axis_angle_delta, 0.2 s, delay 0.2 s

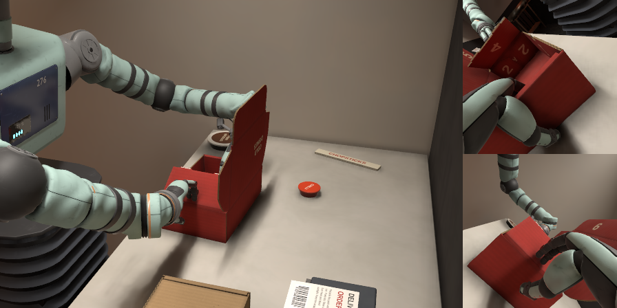R 422 29 884, 5 56 -83, 7 82 56, 44, tips 12 12 105, 17 70 105, 4 67 105. L 444 270 814, 0 -6 -100, 6 100 -6, 43, tips 13 -11 104, 18 -67 105, 4 -66 105. Base. Camera 782 -839 1467, -26 86 -44, 96 29 0

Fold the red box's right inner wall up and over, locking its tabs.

right position: 0.3 3.0 -0.7; rotation: -1.00 0.03 -0.02 2.7; gripper: 2.7; thumb: 0.1 1.2 -0.2; index: 0.0 -1.2 -0.1; middle: 0.0 -0.6 -0.1
left position: 0.0 0.0 -0.6; rotation: -0.94 0.21 -0.26 0.6; gripper: 4.2; thumb: -0.3 -0.1 0.0; index: 0.0 0.0 0.0; middle: 0.0 0.0 0.0
base: 0.0 0.0 0.0
